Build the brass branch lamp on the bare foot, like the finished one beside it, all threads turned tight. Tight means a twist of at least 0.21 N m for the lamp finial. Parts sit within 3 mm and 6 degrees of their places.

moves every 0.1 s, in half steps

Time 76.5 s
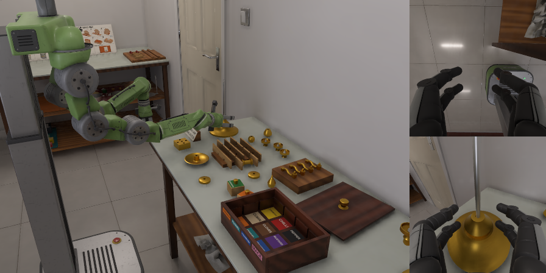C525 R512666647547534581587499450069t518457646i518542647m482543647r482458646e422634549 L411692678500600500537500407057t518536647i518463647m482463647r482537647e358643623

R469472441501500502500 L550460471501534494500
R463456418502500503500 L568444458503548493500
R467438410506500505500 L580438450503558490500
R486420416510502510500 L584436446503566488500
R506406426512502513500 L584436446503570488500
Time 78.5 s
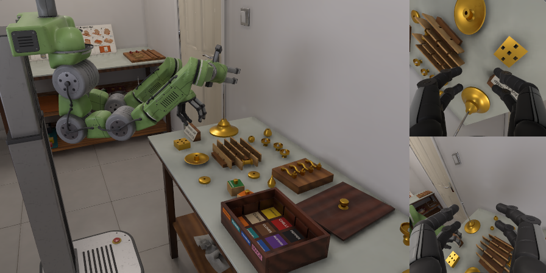C525 R508584561540524588587519455067t518458647i518542647m482542647r482458646e421613517 L479650609536592483421539547057t518536647i518463647m482463647r482537647e391634616

R454508390487500489500e489494481 L527494411515568479500e528524474
R452524394485502489500 L523496409515566477500
R453534401485504489500 L522500405516566474500
R456538416487502492500 L517504404516564474500
R462534431488502494500 L513506402516564474500
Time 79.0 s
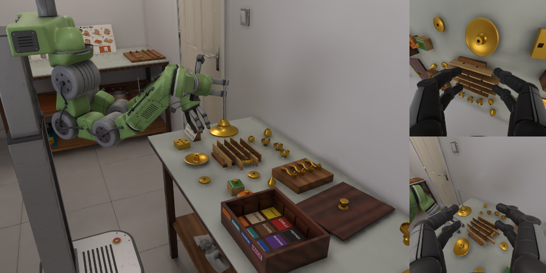C525 R496590534545531584587505451067t518458647i518542647m482542647r482458646e412616509 L486650583541587472474540588057t518536647i518463647m482463647r482537647e396638608

R471528450490502497500 L508510398516566471500
R480522465493500497500 L505514395516564471500
R488514479 L501518393515564469500
R493506490497500500500 L499524390516562468500
L499530390515558467500
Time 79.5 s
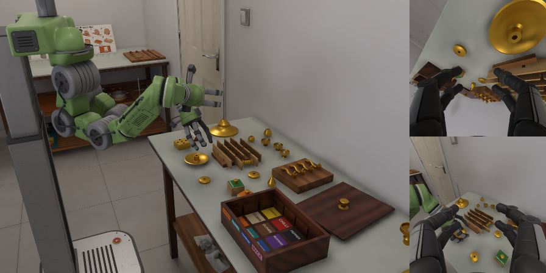C525 R492595524547534582587500450067t518458647i518542647m482542647r482458646e409618508 L487654553544580460538524589057t518536647i518463647m482463647r482537647e396641599

L499536397514554468500
L503538412510546473500
L505542429509538479500
L508538453507528483500
L506532471503518488500
